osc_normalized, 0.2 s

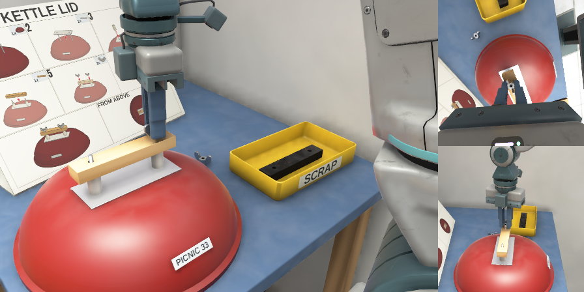R 470 -54 154, 0 1 -100, -95 31 1, 14. Base. Camera 50 234 408, 62 -61 -49, -70 -72 2

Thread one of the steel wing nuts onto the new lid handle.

[0.000, 0.000, 0.000, -0.011, 0.003, -0.623, 1.00, 0.000, 0.000, 0.000]
